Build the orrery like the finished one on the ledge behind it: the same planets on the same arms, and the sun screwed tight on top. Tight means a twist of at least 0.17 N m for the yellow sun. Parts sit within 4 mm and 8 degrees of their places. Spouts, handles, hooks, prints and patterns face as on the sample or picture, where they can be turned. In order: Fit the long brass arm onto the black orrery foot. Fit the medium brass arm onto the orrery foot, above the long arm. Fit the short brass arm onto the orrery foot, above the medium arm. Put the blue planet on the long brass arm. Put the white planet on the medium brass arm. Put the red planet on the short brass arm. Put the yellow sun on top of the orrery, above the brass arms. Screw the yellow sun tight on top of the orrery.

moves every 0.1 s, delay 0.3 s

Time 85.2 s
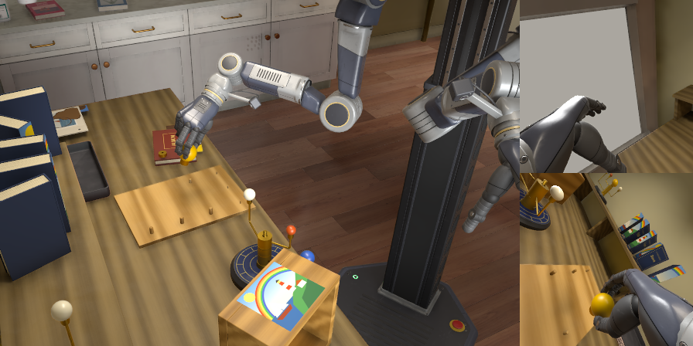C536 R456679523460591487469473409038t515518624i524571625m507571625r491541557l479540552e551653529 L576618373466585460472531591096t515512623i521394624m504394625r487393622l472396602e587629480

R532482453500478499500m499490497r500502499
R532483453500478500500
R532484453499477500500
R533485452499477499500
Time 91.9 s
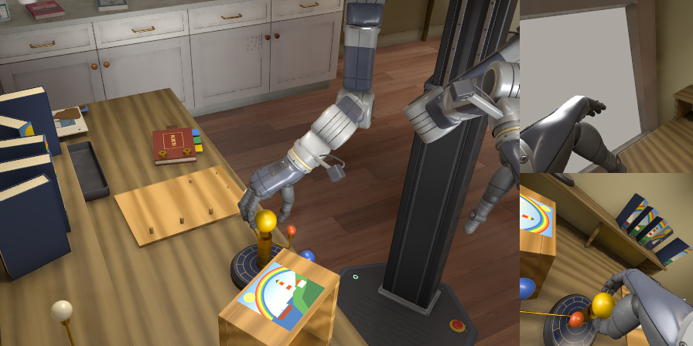C536 R502676453489599495410488458049t514513624i524577626m507578626r490543556l478542551e558654538 L576618373466585461473531591096t515512623i521394624m504394625r487393622l472396602e587629480

R499499501499459500500t500501500r500499505l500500502
R499499501499459500500r500499503l500500502
R500498500499461500500r500500502
R501498500499469500500
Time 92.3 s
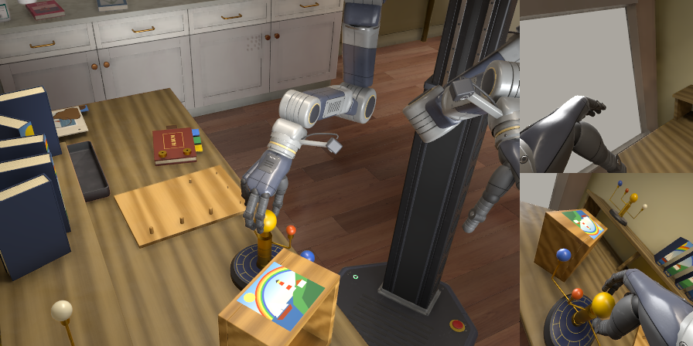C536 R502676453495599490455488412051t515514624i524579626m507580625r490540563l478540557e559654539 L576618373466585461472531591096t515512623i521394624m504394625r487393622l472396602e587629480

R501499500499477500500l501500501e489496478
R501499501500481500500
R501499501500481500500l501499501
R500499501500481500500
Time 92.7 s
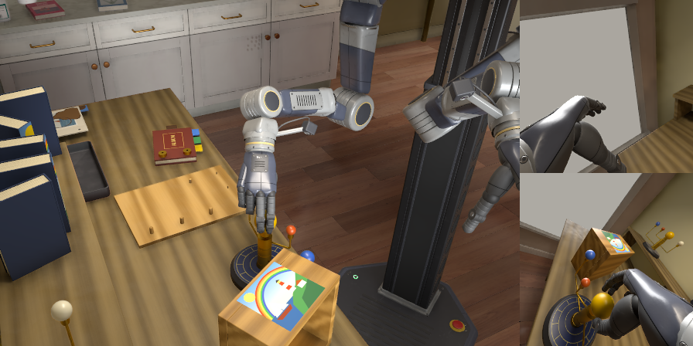C536 R501676453500599487500487401050t515514624i524579626m507580625r490540566l478540559e554653531 L576618373466585461472531591096t515512623i521394624m504394625r487393622l472396602e587629480

R500500500500478501500
R501500500501464501500
R501500500501452500500t500505500i500495500m500495500
R499499500500454500500m500490500
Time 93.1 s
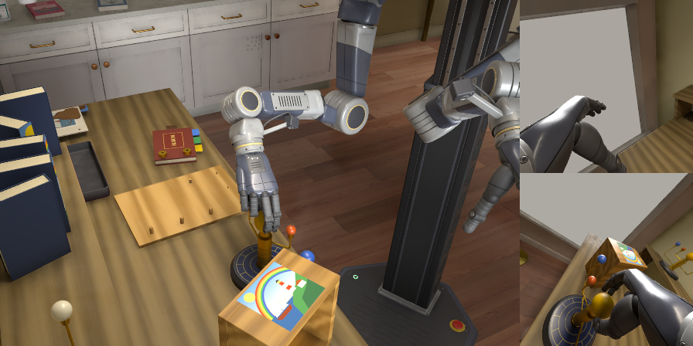C536 R502675453504599488529487405050t515514624i524579626m507580625r490540566l479539560e549651523 L576618373466585461472531591096t515512623i521394624m504394625r487393622l472396602e587629480

R499499500500468500500t500505500i500494500m500495500
R501499501500497500500t499499500i500494500m500495500
R502499501500525500500t499505499i499497499m500498499
R503499501500544500500t500512498i499495498m499494498r500500497l500500498
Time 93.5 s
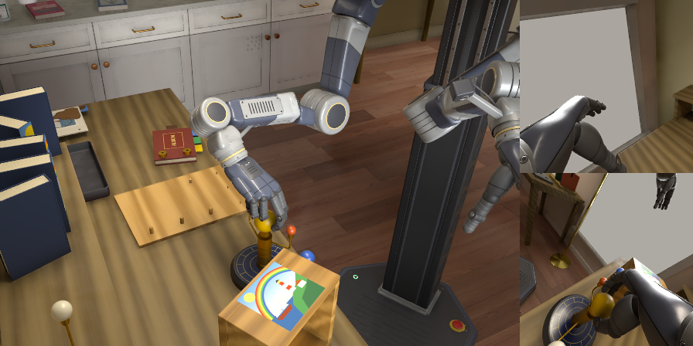C536 R501676453510599493582487444042t516517624i524575626m507574625r490540566l479539560e532642510 L576618373466585461473531591096t515512623i521394624m504394625r487393622l472396602e587629480

R502500501500554500500t501520496i499493498m499492497
R502500501500557501500r500500497l501500497
R502499501500556501500t502520496i499492499m500491498r500500497
R502499500500550500500r500500497l501501497
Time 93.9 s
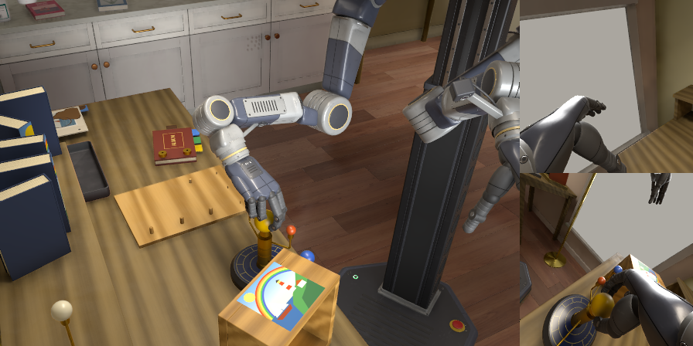C536 R502676453508599490560488421040t515517624i524573625m506573625r490540565l479539559e540647515 L576618373466585461472531591096t515512623i521394624m504394625r487393622l472396602e587629481

R502499500500544500500r500500497
R502500500500542501500i499491498m500490497r500500497l500500498
R502500500500541501500t501518496l500500498
R502499499500541500500r500501498l500500498
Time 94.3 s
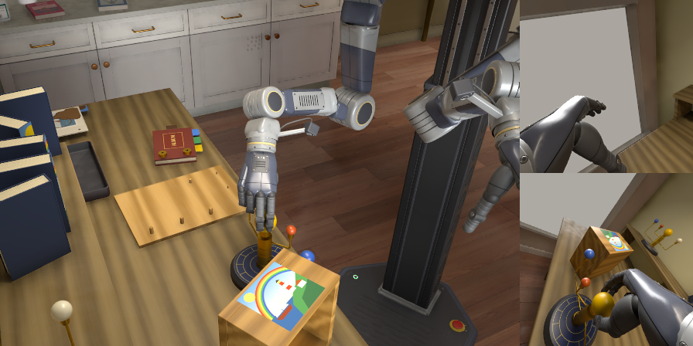C536 R502676453498599489484489402039t515519624i524573625m506573625r490540561l480539556e557654534 L576618373466585461472531591096t515512623i521394624m504394625r487393622l472396602e587629480

R502499499500544500500
R501499499500547501500
R501499499500548501500t501512498i499494499m500494498l500501499
R501499500500543500500t500503500i500499500m500499500l500501500e502495458
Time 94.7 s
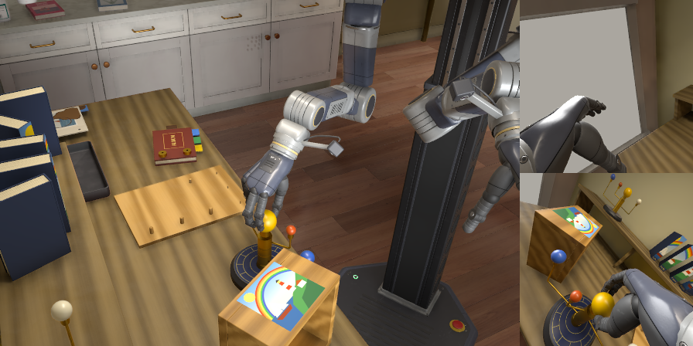C536 R502676453491599493424488436038t515519624i524572625m506573625r491540558l479540553e559654539 L576618373466585461472531591096t515512623i521394624m504394625r487393622l472396602e587629480

R501498500500529500500t500499500i500501500m500501500l500500501
R501499500500501500500t500498500i500503500m500503500r500499500l500499501
R501499501501475500500t501497500i500504500m500503500
R501500503501459499500t501497500i500504500m500504500
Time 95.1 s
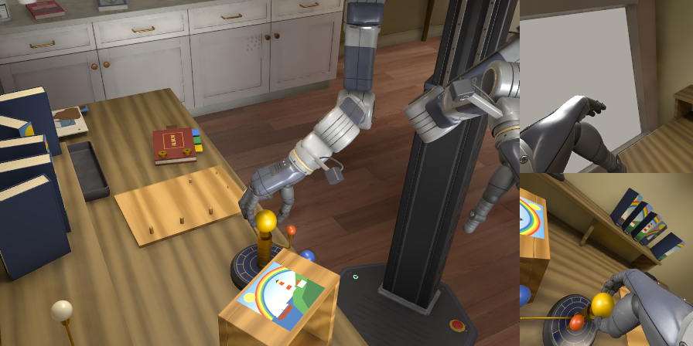C536 R501676453487599498401487490040t515518624i524572625m506573625r491541558l479540552e558653528 L576618373466585461472531591096t515512623i521394624m504394625r487393622l472396602e587629480

R501500503500452499500
R500500502499453500500t500499500i500502500m500502500r500500503l501500502
R499500501499456500500m500501500l501499502
R499499501500458500500r500499503l500500505
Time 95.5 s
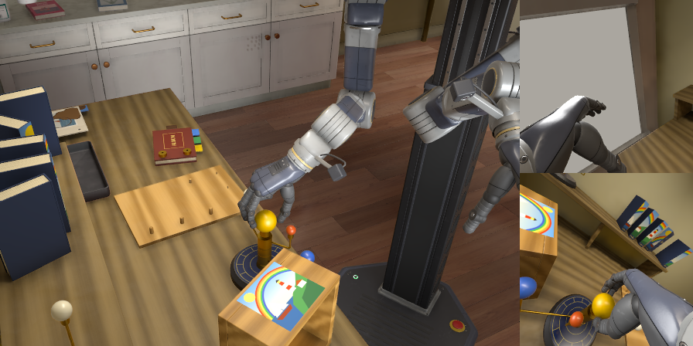C536 R502676453489599495411488456048t515514624i524577625m506578625r491540558l478539553e559654538 L576618373466585461473531591096t515512623i521394624m504394625r487393622l472396602e587629480

R500499501500459500500r499501504
R500499500499459500500t500501500r499501504
R500499500499456500500r500501503l500500502
R500499500499449500500r500500502
